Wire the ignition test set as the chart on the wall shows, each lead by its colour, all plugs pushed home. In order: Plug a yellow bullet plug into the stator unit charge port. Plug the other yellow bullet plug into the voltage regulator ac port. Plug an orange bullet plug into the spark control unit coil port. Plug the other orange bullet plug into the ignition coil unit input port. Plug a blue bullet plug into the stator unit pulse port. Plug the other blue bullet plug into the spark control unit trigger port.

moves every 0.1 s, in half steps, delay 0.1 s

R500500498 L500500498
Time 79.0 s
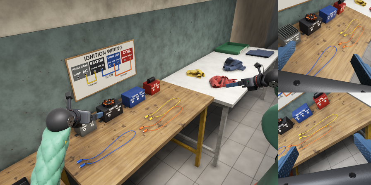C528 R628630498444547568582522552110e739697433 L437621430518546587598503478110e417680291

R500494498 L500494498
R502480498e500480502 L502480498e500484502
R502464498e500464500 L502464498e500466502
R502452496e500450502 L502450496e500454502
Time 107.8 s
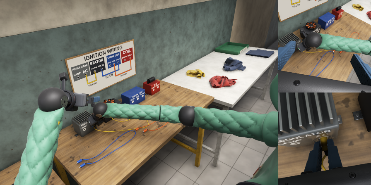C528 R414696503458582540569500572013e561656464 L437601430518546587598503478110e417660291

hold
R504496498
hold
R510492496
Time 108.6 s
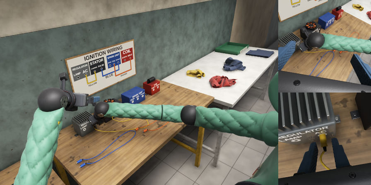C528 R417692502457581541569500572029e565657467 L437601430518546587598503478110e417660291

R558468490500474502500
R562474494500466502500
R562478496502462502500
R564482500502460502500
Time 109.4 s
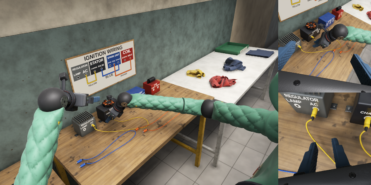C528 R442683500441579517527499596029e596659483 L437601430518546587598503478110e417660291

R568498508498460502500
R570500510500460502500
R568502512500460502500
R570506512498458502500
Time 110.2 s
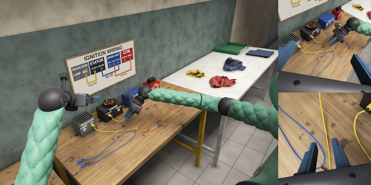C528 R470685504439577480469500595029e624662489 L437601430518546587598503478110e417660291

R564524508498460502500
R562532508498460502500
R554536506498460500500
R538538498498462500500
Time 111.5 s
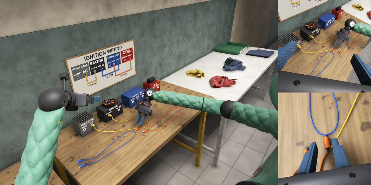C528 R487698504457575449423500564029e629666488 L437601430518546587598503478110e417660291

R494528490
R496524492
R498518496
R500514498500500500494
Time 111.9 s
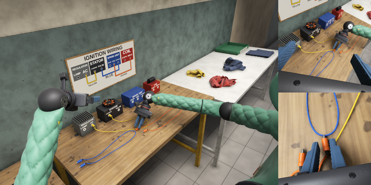C528 R486704503457575449423500564021e627668487 L437601430518546587598503478110e417660291

R502506498
hold
R508498496
R512498492
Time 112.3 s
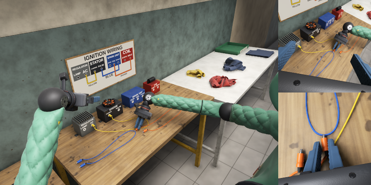C528 R486705502458575449423500564015e627669486 L437601430518546587598503478110e417660291

R512500492
R512500492
R512502492
R510502492
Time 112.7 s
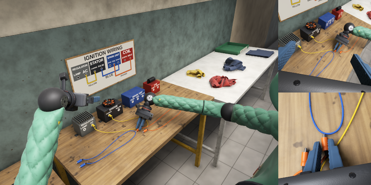C528 R488705501457575449423500564015e629670486 L437601430518546587598503478110e417660291

R506502494
R506502498
hold
R502500500
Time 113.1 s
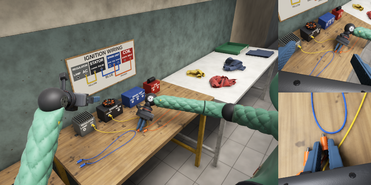C528 R489706500457575449423500564015e631670486 L437601430518546587598503478110e417660291

hold
hold
R502498500500500500485
hold
hold
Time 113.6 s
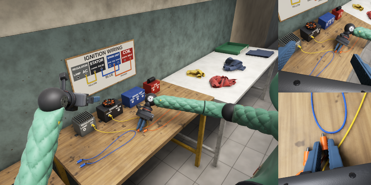C528 R489706500458575449423500564015e631670486 L437601430518546587598503478110e417660291

hold
hold
hold
R502492498
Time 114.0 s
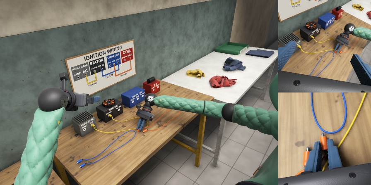C528 R489706500458575449423500564013e631670486 L437601430518546587598503478110e417660291

R502482498
R504466504500504500500
R504456512500510500500
R506450524500520500500
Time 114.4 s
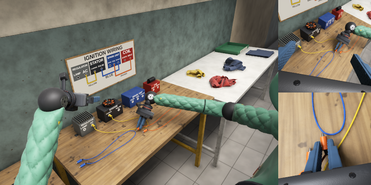C528 R489701501457575450425500566013e631669487 L437601430518546587598503478110e417660291

R508452536500530500500
R512458548500538500500
R514466554500540502500
R512474558500538502500
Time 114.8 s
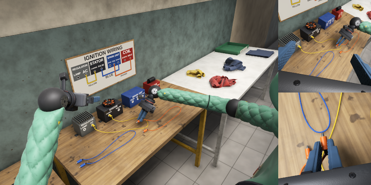C528 R491692509447575461442501581013e637665489 L437601430518546587598503478110e417660291

R514478564500538500500
R514484564500540500500
R516488564500540502500
R514490564500540502500
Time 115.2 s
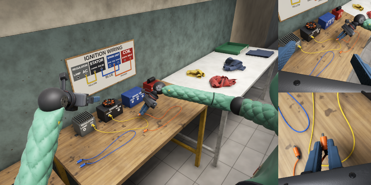C528 R494688522438575478467501594013e644662490 L437601430518546587598503478110e417660291

R514492568502540500500
R514496568502540500500
R512500568500540500500
R510502566500538500500
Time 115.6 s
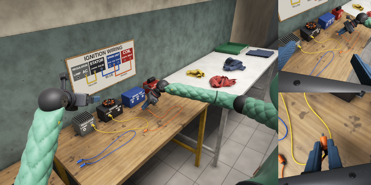C528 R497687536434575496495500600013e648660491 L437601430518546587598503478110e417660291

R510502568502538500500
R510504566502540500500
R510506566500540500500
R506508566500538502500
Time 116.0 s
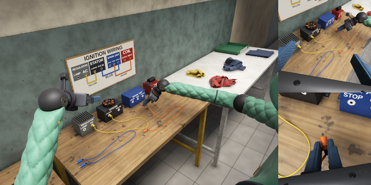C528 R499688551436575515524500597013e649659491 L437601430518546587598503478110e417660291

R502510566502538502500
R500512564502540500500
R496514564502540500500
R492514562500538500500
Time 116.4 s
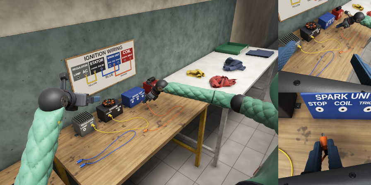C528 R499691565442575533550501587013e645659491 L437601430518546587598503478110e417660291

R488516554500536500500
R486516544502528500500
R484514530502516498500
R488508518
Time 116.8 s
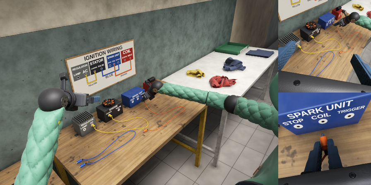C528 R497695576451575545568500573013e635659491 L437601430518546587598503478110e417660291

R492504510500502500500
hold
hold
hold
R494500504
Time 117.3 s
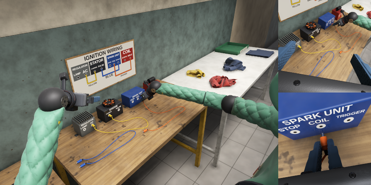C528 R495696579452575546569500572013e631659491 L437601430518546587598503478110e417660291

R488498512
R486498512
R490498510
R494498508
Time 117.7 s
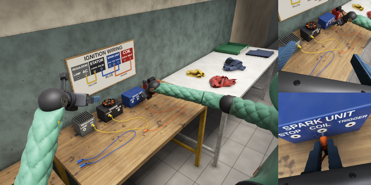C528 R493696581452575546569500572013e627659491 L437601430518546587598503478110e417660291

R492498508
R490498508
R490498510
R488498512
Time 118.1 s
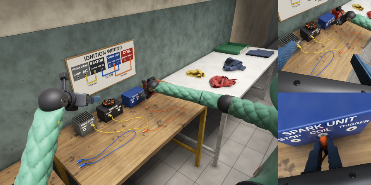C528 R491696582452575545569500572013e625658491 L437600430518546587598503478110e417660291

R488498514
hold
hold
hold
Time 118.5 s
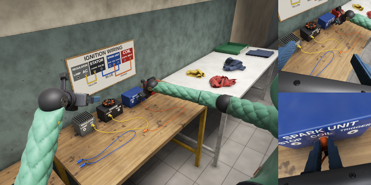C528 R490696583453576545569501572013e622657491 L437600430518546587598503478110e417660291

R498498504
R500500502504500502516
hold
hold
hold
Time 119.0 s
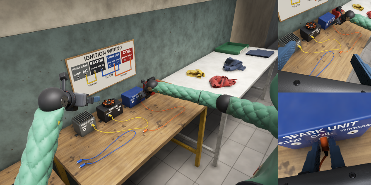C528 R490696583452575546569500572028e623657491 L437601430518546587598503478110e417660291

R504496498
R508490494
R512484488
R520474476500498500500
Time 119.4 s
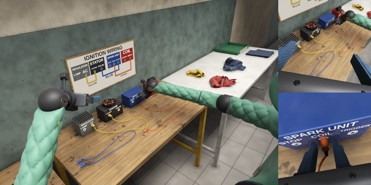C528 R490695583452575546569500572029e623658491 L437601430518546587598503478110e417660291

R526466462500494500500
R528462446500484500500
R528466434498474500500
R524472426498466500500
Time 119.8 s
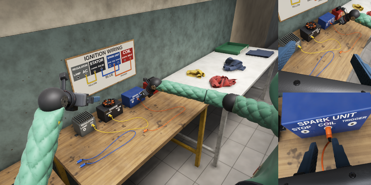C528 R495688574449575542563499578029e633657492 L437600430518546587598503478110e417660291

R520478422498462500500
R518484418500460500500
R518488418500460500500
R516492416498462500500
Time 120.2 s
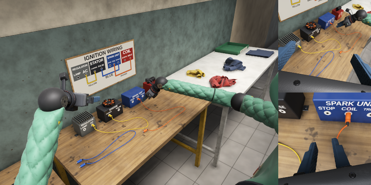C528 R499684557440575527541499591029e645657492 L437601430518546587598503478110e417660291

R514494416498462500500
R514498416498460500500
R512502414500460500500
R510506414500460500500
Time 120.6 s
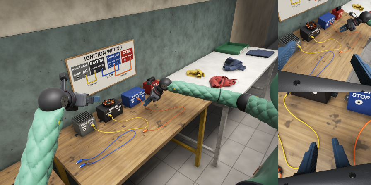C528 R501683540435575509514500599029e653658491 L437601430518546587598503478110e417660291

R510508414498460500500
R508512416498462500500
R508516416500462498500
R506522416500460498500
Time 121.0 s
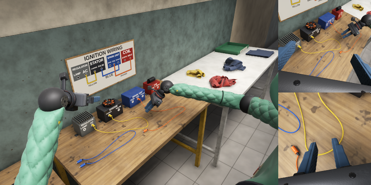C528 R502685522435575491487500599029e657660490 L437601430518546587598503478110e417660291

R504524420500460500500
R502532426498462500500
R500536432498462500500
R498538446500462500500
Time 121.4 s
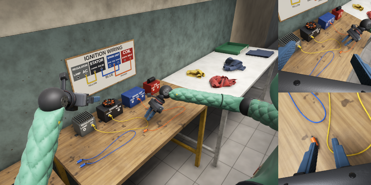C528 R502691506440576473460500591029e656663489 L437600430518546587598503478110e417660291

R498534464500464500500
R498526476500470500500
R500516488500480500500
R502506496
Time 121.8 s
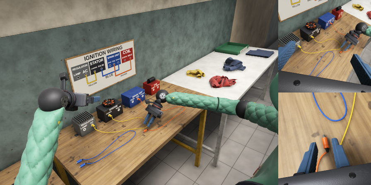C528 R501698499448575460439500579029e651667488 L437601430518546587598503478110e417660291

hold
hold
hold
R496512496
R492524492
